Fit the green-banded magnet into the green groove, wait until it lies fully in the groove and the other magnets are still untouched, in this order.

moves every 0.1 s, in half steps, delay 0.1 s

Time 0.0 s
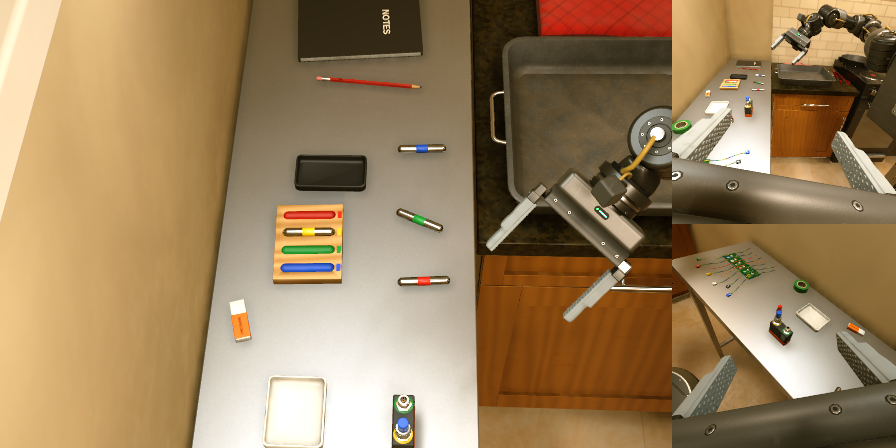C558 R545751384431555453429464561110e657719418 L528737250515521597597515482110e561751145

hold
R495504505498504498500
R489510515493510495500
R481520527488516490500
R475530536482524485500
R470536541480528484500
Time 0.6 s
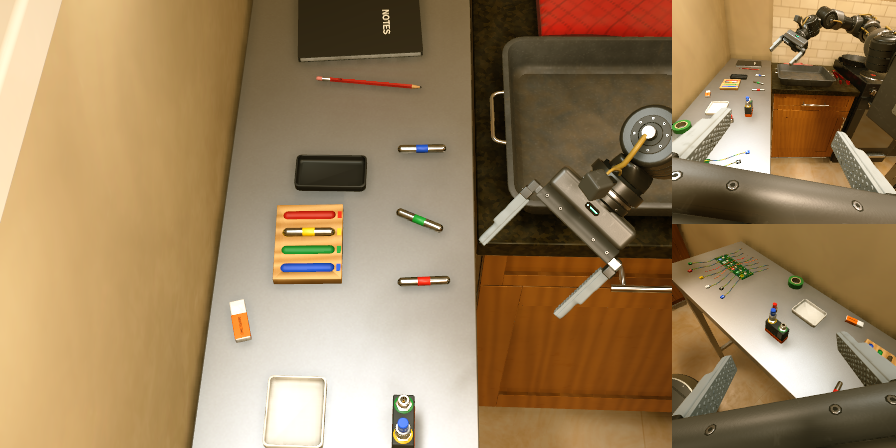C558 R543754388430556455433471568110e656720419 L528737250515521597597515482110e561751145

R467540546480530482492
R467542546479530480500
R469544546481532480489
R469544546483532477500
R471544545485532477490
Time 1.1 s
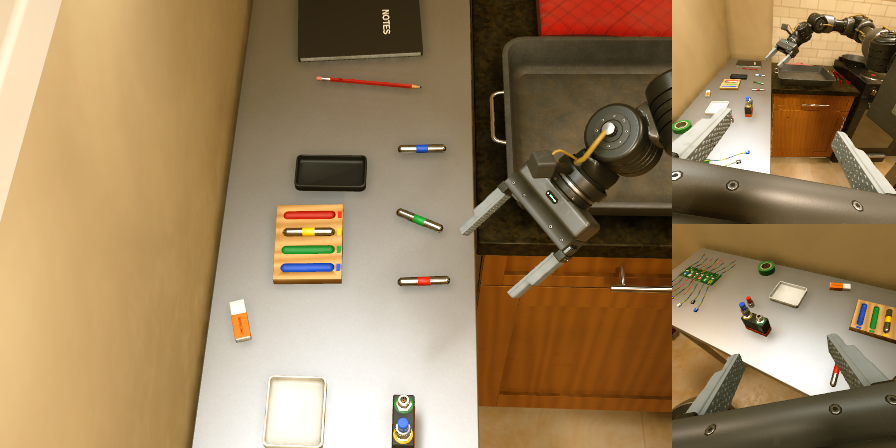C558 R535764399429560463450494586091e649721421 L528737250515521597597514482110e561751145

R471542543485532477500
R473544545487532476489
R473544545489532476500
R475542546492532475490
R475542546494534475500
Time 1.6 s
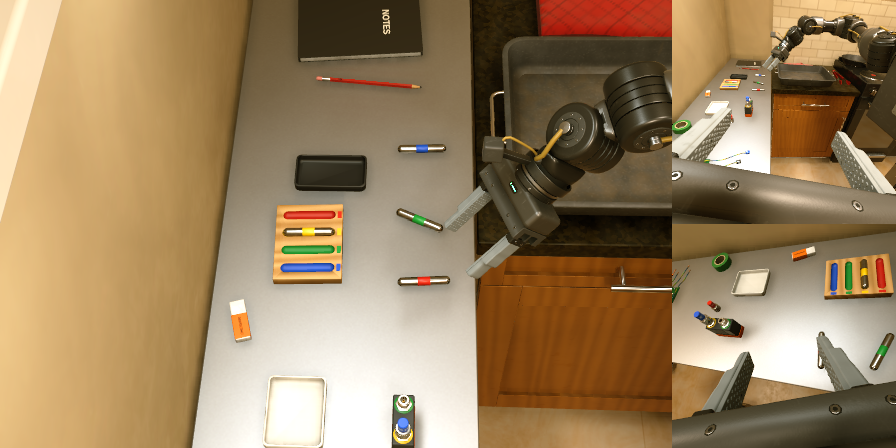C558 R528775410434570473475513596063e638721424 L528737250515521597597515482110e561751145

R477542546497534476489e446516508
R480542547497534476500
R481540551499534478490
R483540553503536477500
R483540553507536478495
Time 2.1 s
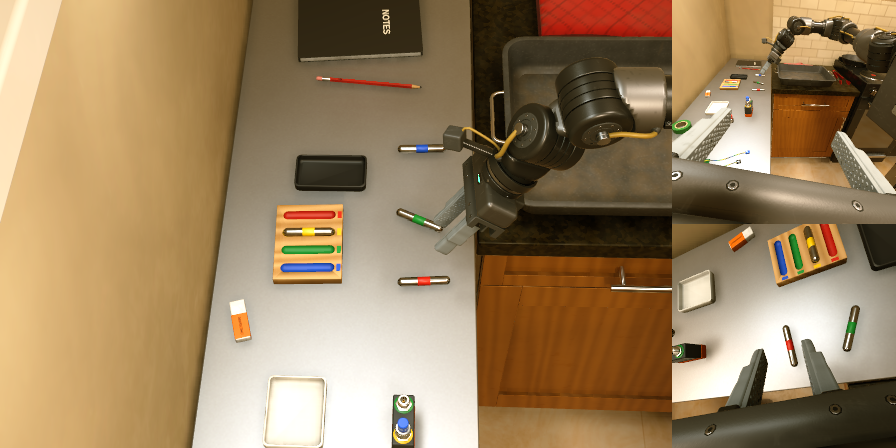C558 R523785422444582489506518598039e624724425 L528737250515521597597514482110e561751145

R485540554509536477500
R488540556510536479500
R489538554513534483500
R491536551513530487500
R493530542512524489500
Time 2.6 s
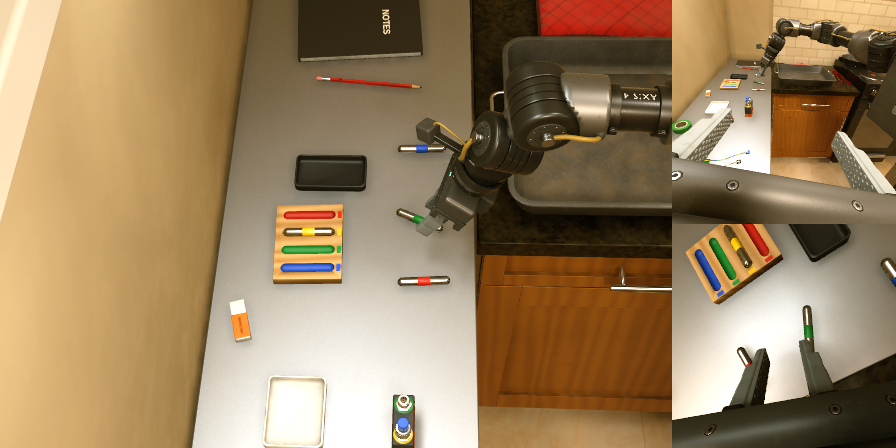C558 R519795435458590510537507593034e610729425 L527737250515521597597514482110e561751145

R497522531510518492500
R500514518507510496500
R500506508504506499500
hold
hold
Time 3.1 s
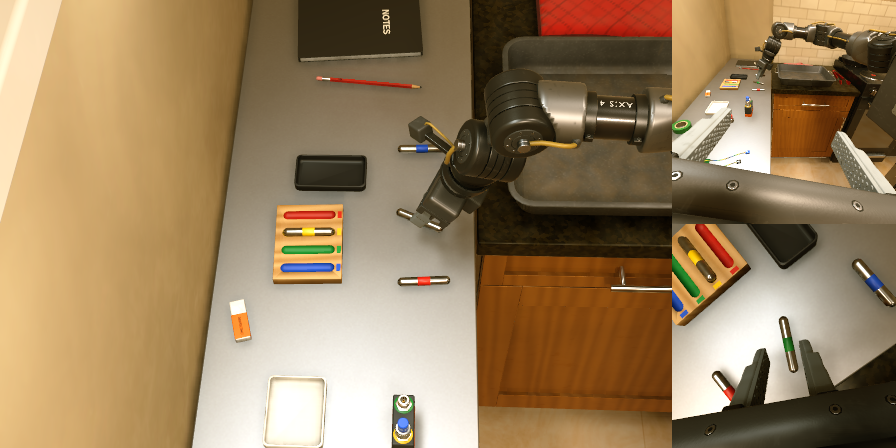C558 R519799441464591519548500588034e604732424 L528737250515521597597514482110e561751145

R500498500
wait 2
R497504503
R492512508500498500496
R484522512
R483528514500500500494
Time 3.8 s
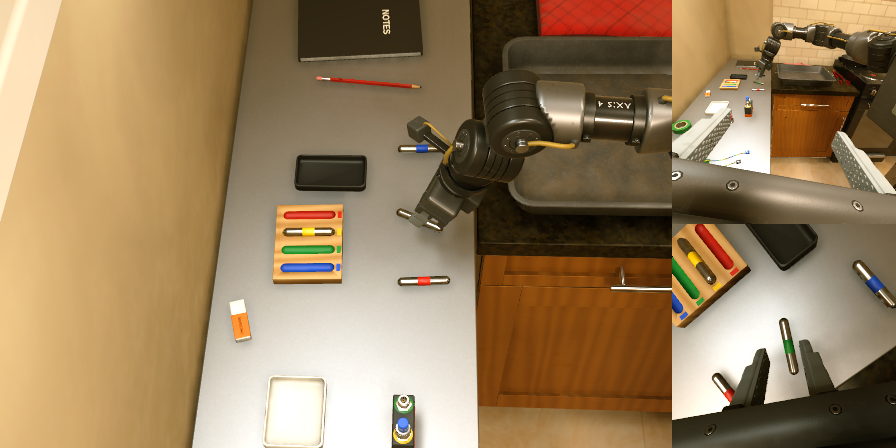C558 R518800441464591519547500588034e603733424 L528737250515521597597515482110e561751145

R483528514
R484526512
R490522508
R493518504
R496512501
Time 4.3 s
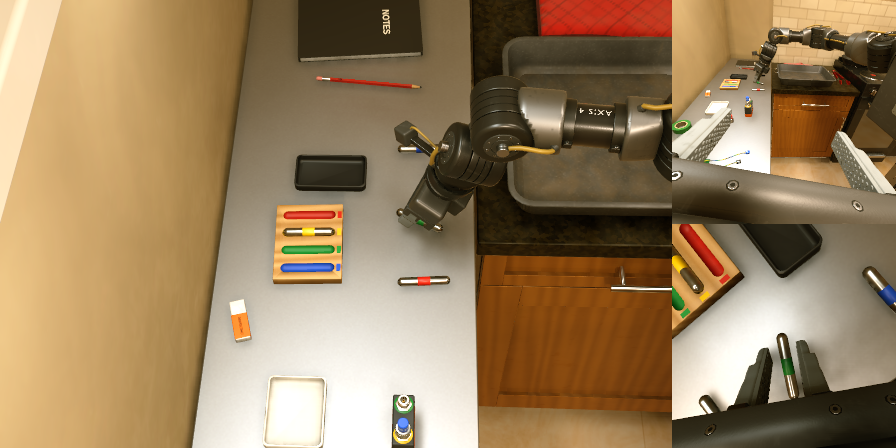C558 R514806445464591519547500588028e598735423 L528737250515521597597514482110e561751145

R498504500
hold
R500498500500500500472
hold
hold
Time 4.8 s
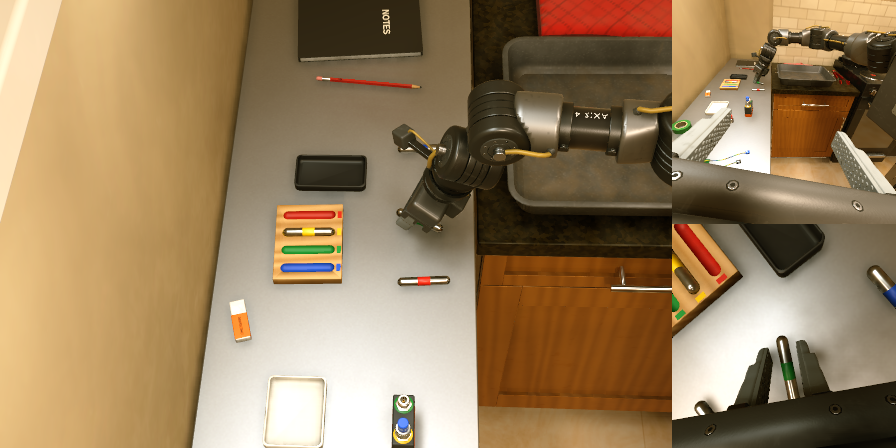C558 R513808445464591519547500588028e598736423 L528737250515521597597514482110e561751145

R500500500
hold
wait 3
R498484498500498500500
R493468497500496500500
R476450491500490500500
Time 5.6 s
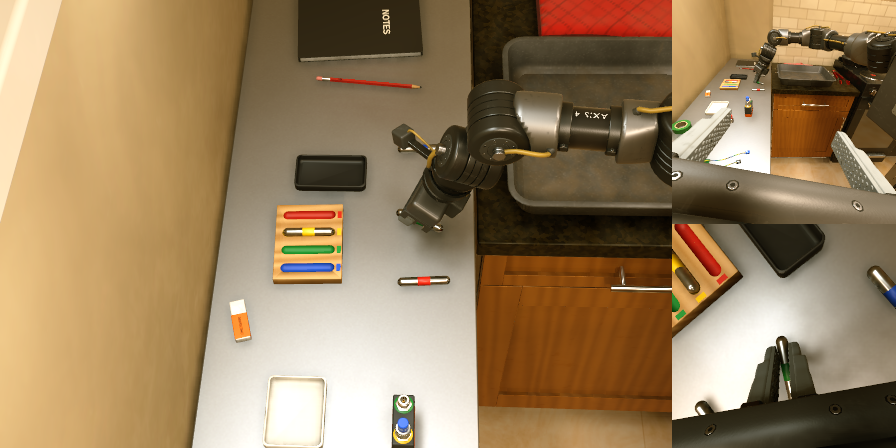C558 R513807445464591519547500588012e598736423 L528737250515521597597514482110e561751145

R459446482500484500500
R437450475500478500500
R426462471502472500500
R419476469502470500500
R415484467500468500500
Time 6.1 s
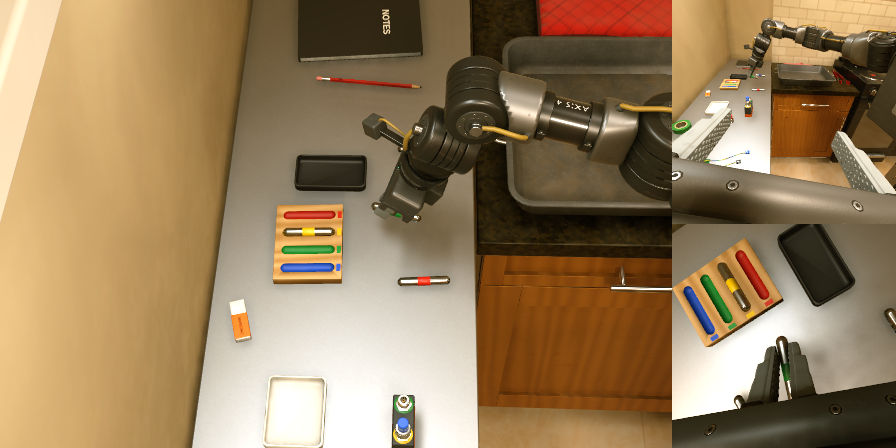C558 R504797441462591514536500593012e587736419 L528737250515521597597515482110e561751145

R415494465500470500500
R415502465500470500500
R424512470502474500500
R437516475502478500500
R455520483
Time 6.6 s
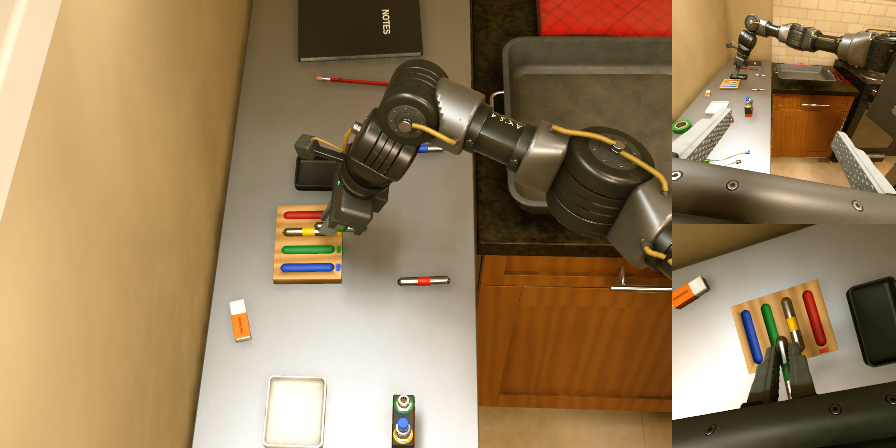C558 R484795433460592504510501599012e564735407 L528737250515521597597514482110e561751145

R469518490500496502500
R487512497
hold
hold
hold
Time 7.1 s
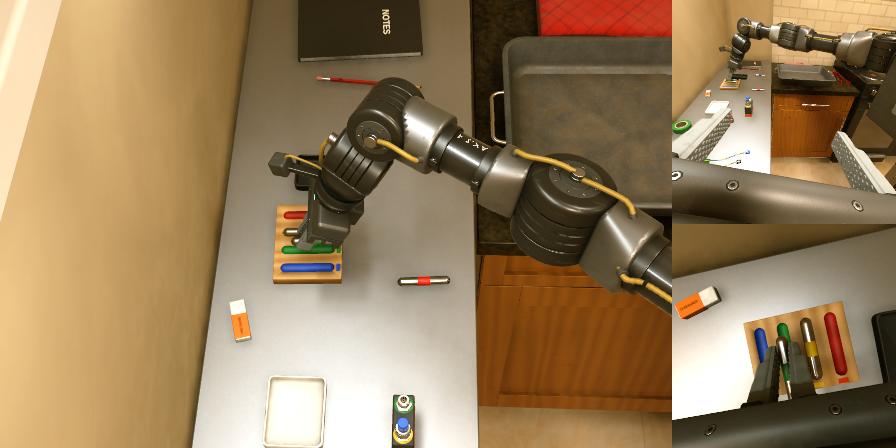C558 R475799430459591501503500600012e555734398 L527737250515521597597514482110e561751145

hold
R492512493498500498500e471490470 Le500500498
R484512500500500500500e448486442
R476510503e451492445
R481512506e472504467
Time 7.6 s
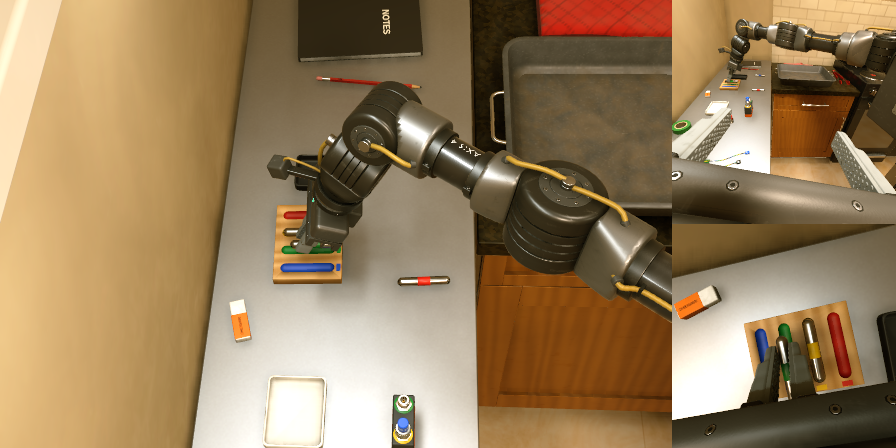C558 R474800430459591500503501600012e550733393 L528737250515521597597515482110e561751145

R488516503e492510490
R497518503e500510498
R500516502e506508507
R500510500e509502512
hold
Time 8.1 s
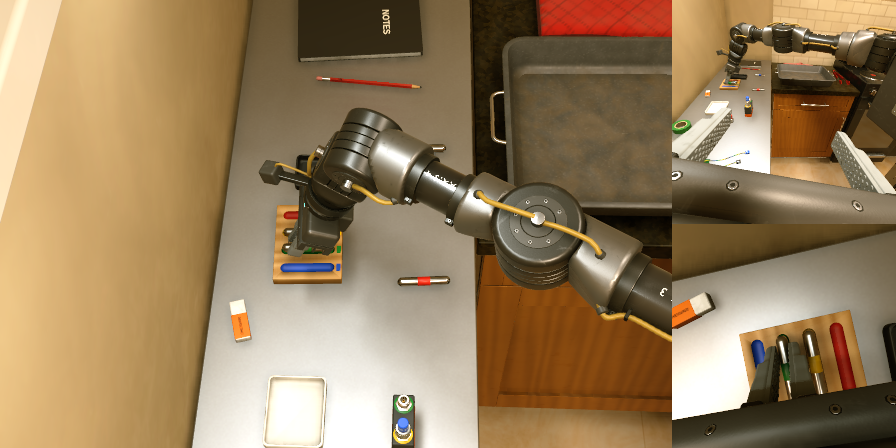C558 R471804430459591501503500600012e547734390 L528737250515521597597514482110e561751145

hold
R502500502
hold
R500500500
R500498500500500500510
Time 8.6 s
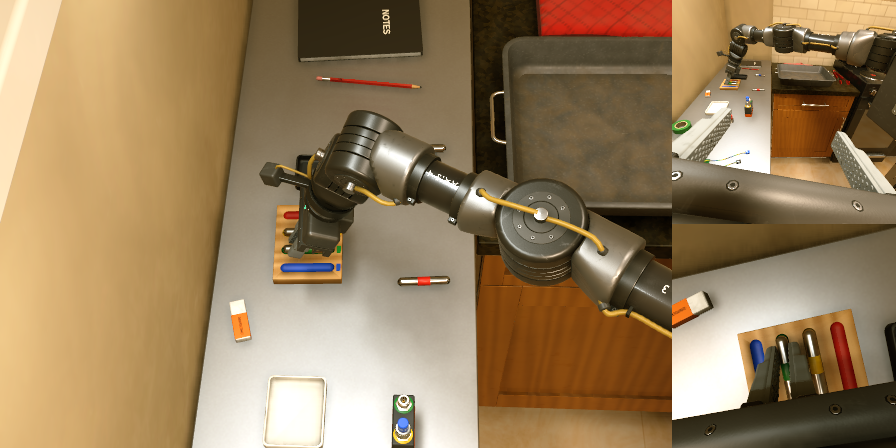C558 R471805430459591501503500600012e548734391 L528737250515521597597514482110e561751145

R500498498500500500507
hold
hold
R500494500
R502484500
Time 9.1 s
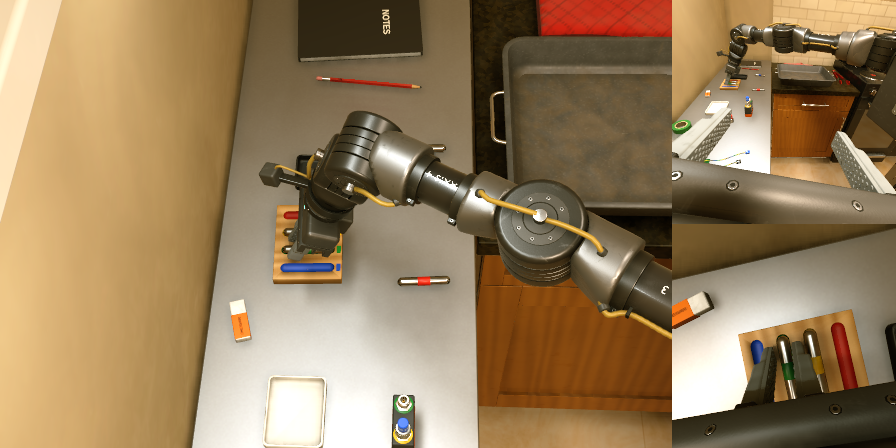C558 R471805430459591501503500600019e548734391 L528737250515521597597514482110e561751145

R506466501
R515450501
R522436499500500500505
R534432499
R545432498500500500534
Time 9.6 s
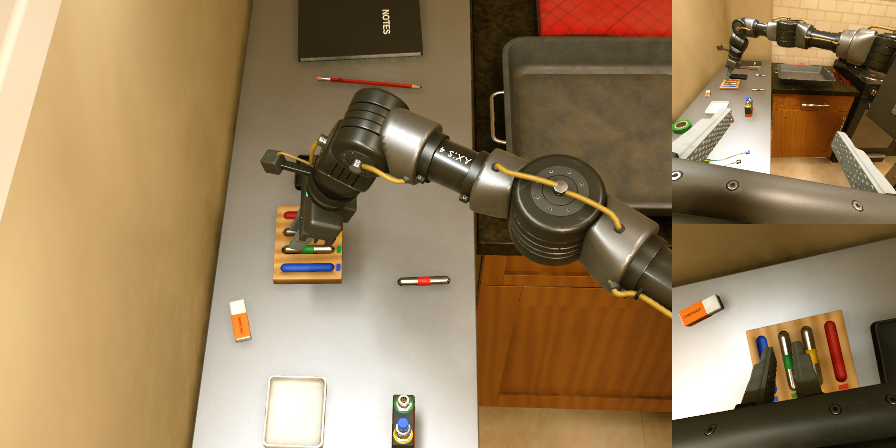C558 R473796430459591501503500600019e553729397 L527737250515521597597514482110e561751145

R553438499
R551450497500500500537
R542464497
R528478498
R514490499
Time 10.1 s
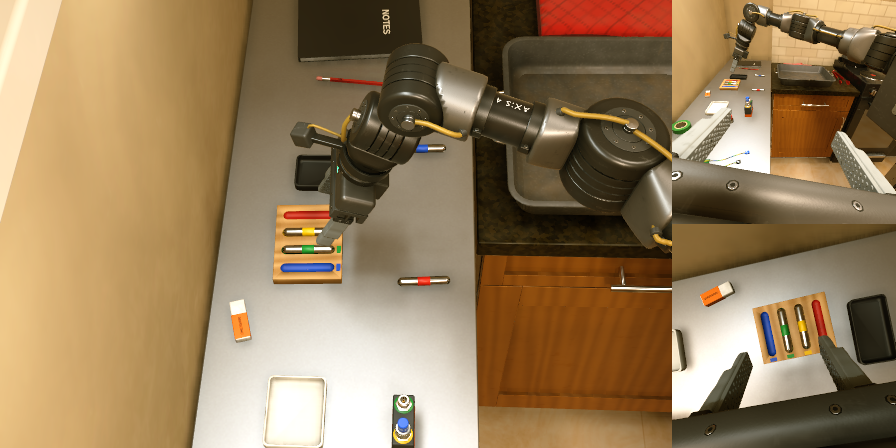C558 R485782430459591502503499600075e570724410 L528737250515521597597515482110e561751145

hold
hold
hold
hold
hold
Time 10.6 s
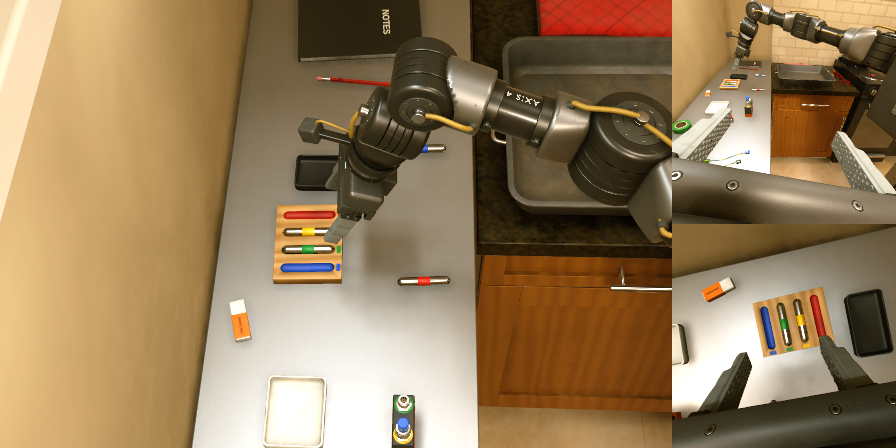C558 R486781430459591502503500600075e572724411 L528737250515521597597514482110e561751145

hold
hold
hold
hold
hold
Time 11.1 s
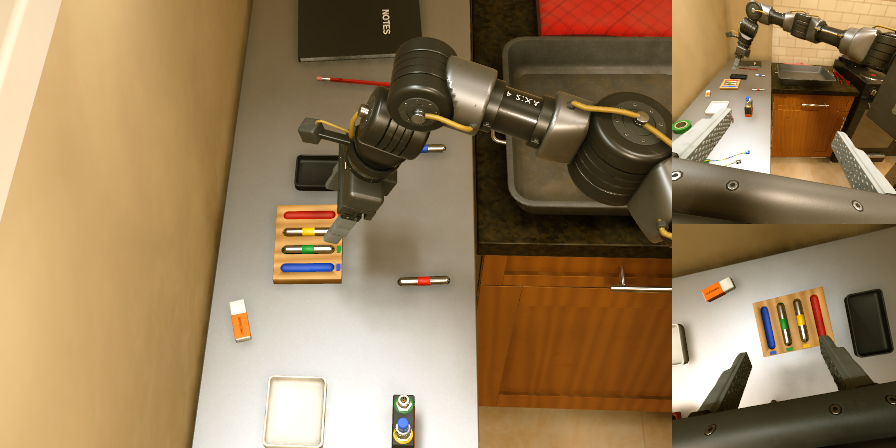C558 R486781430459591502503500600075e571724411 L528737250515521597597514482110e561751145

hold
hold
hold
hold
hold
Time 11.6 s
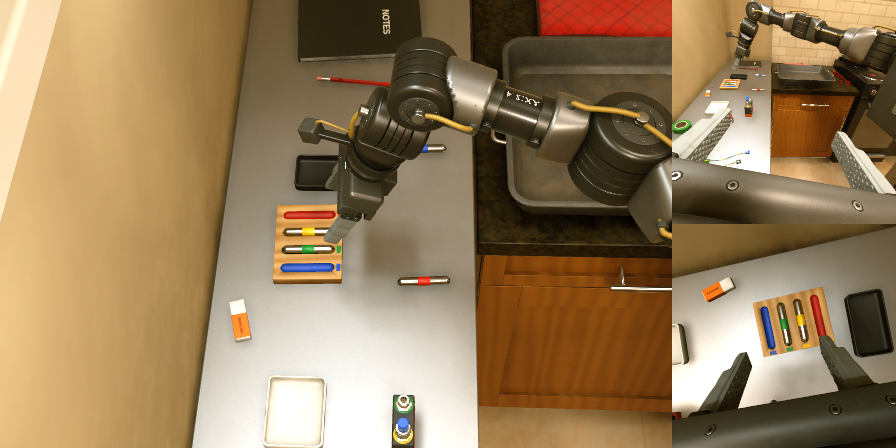C558 R486781430459591502503500600075e571724411 L528737250515521597597514482110e561751145

hold
hold
hold
hold
hold
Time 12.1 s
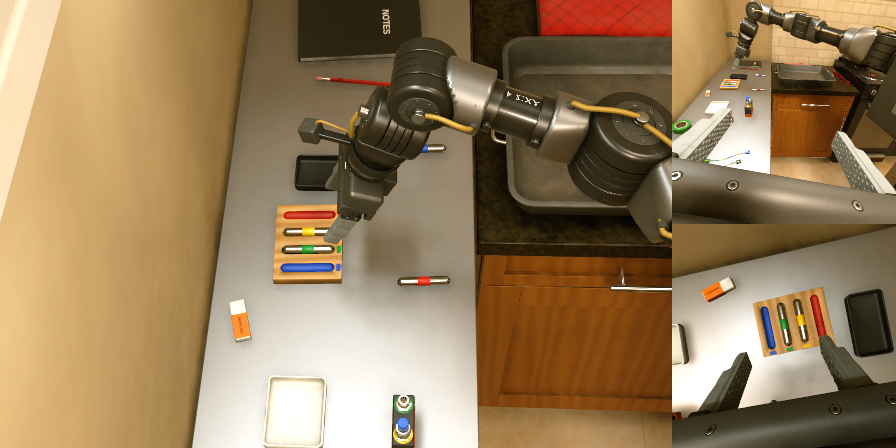C558 R486781430459591502503500600075e571724411 L528737250515521597597514482110e561751145

hold
hold
hold
hold
hold
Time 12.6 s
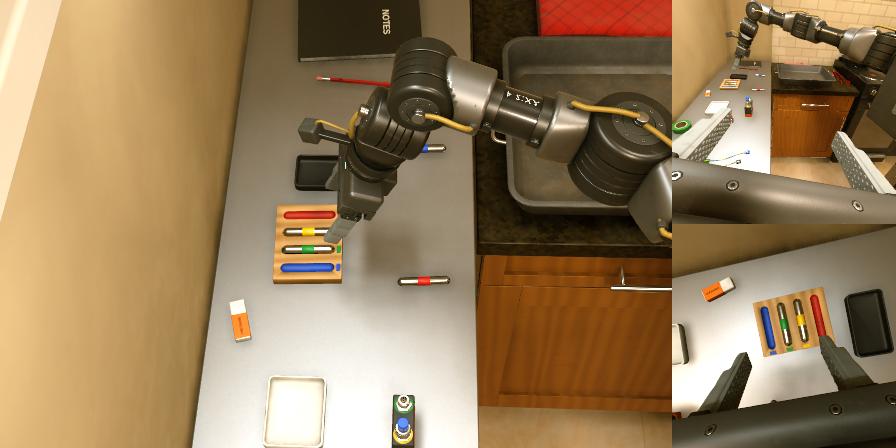C558 R486781430459591502503500600075e571724411 L528737250515521597597514482110e561751145

done
